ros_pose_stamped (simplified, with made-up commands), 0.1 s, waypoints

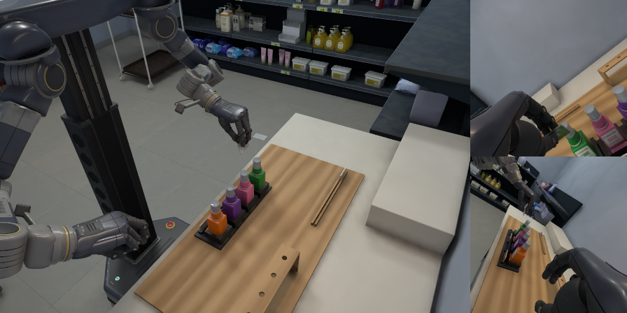R 468 -348 230, 11 32 -94, 32 88 34, 33, tips 15 23 124, 23 71 125, 6 71 126, -10 40 66, -21 39 60. L 446 114 190, 43 0 -90, -90 1 -43, 0, tips 15 -39 124, 23 -53 126, 6 -52 126, -10 -42 56, -22 -41 51. Base. Camera 910 -578 803, -45 63 -63, 84 55 -5
right_pose: {position: {x: 0.4675, y: -0.3479, z: 0.2297}, orientation: {x: 0.170, y: 0.970, z: 0.171, w: 0.029}}
right_gripper: {position: 0.0332}
right_thumb: {thumb_x: 0.0151, thumb_y: 0.0227, thumb_z: 0.1243}
right_index: {index_x: 0.0234, index_y: 0.0707, index_z: 0.1250}
right_middle: {middle_x: 0.0061, middle_y: 0.0711, middle_z: 0.1255}
right_ring: {ring_x: -0.0096, ring_y: 0.0402, ring_z: 0.0657}
right_little: {little_x: -0.0214, little_y: 0.0387, little_z: 0.0600}
left_pose: {position: {x: 0.4457, y: 0.1136, z: 0.1900}, orientation: {x: -0.684, y: 0.695, z: -0.156, w: 0.156}}
left_gripper: {position: 0.0000}
left_thumb: {thumb_x: 0.0150, thumb_y: -0.0385, thumb_z: 0.1242}
left_index: {index_x: 0.0234, index_y: -0.0528, index_z: 0.1256}
left_middle: {middle_x: 0.0062, middle_y: -0.0519, middle_z: 0.1257}
left_ring: {ring_x: -0.0099, ring_y: -0.0423, ring_z: 0.0562}
left_little: {little_x: -0.0216, little_y: -0.0414, little_z: 0.0512}
base: {forward: 0.0000, left: 0.0000, turn_left: 0.000}

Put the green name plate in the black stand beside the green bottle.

right_pose: {position: {x: 0.4674, y: -0.3480, z: 0.2291}, orientation: {x: 0.171, y: 0.970, z: 0.170, w: 0.028}}
right_gripper: {position: 0.0324}
right_thumb: {thumb_x: 0.0153, thumb_y: 0.0228, thumb_z: 0.1243}
right_middle: {middle_x: 0.0061, middle_y: 0.0712, middle_z: 0.1255}
right_ring: {ring_x: -0.0097, ring_y: 0.0402, ring_z: 0.0654}
right_little: {little_x: -0.0212, little_y: 0.0387, little_z: 0.0601}
left_pose: {position: {x: 0.4373, y: 0.1081, z: 0.0900}, orientation: {x: -0.684, y: 0.695, z: -0.156, w: 0.156}}
left_thumb: {thumb_x: 0.0152, thumb_y: -0.0475, thumb_z: 0.1212}
left_index: {index_x: 0.0224, index_y: -0.0489, index_z: 0.1234}
left_middle: {middle_x: 0.0062, middle_y: -0.0467, middle_z: 0.1228}
left_ring: {ring_x: -0.0094, ring_y: -0.0411, ring_z: 0.0570}
left_little: {little_x: -0.0210, little_y: -0.0405, little_z: 0.0519}
base: {forward: -0.0001, left: 0.0000, turn_left: 0.000}
